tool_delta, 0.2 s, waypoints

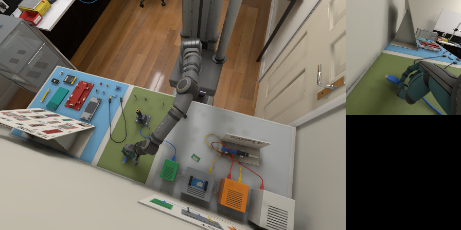R -301 886 127, -32 86 -41, -79 0 61, 0, tips 15 32 91, 18 46 93, 6 37 55. Base. Camera 900, -6 92 38, 100 7 0

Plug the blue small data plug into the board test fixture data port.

R511501482500500500500t500506497i499493495m500500499 B500500500
